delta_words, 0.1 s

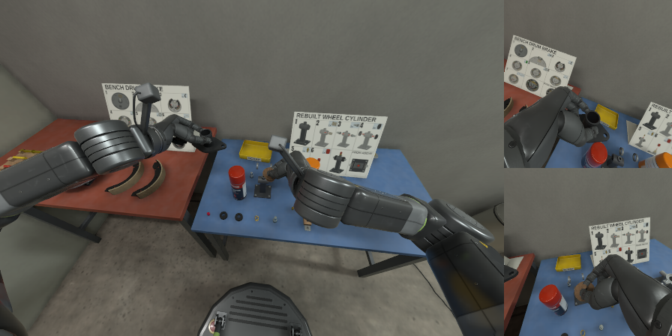R 52 364 294, -52 77 37, 58 0 81, 0, tips 16 36 124, 16 57 125, 6 45 63, -10 43 56, -22 42 51. L -138 297 367, 68 64 36, 47 0 -88, 15, tips 15 -25 124, 15 -65 125, 6 -45 63, -10 -43 56, -22 -42 51. Base. Head 7 40. Camera 612, -1 77 64, 100 2 0

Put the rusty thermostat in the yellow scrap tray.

R right 0t502519492i503482492m500500500r500500500l501499501 L left 1 tipaway 0 close 15t503473491i505526490m500501501r500501499l500500500 B504539499 E499500
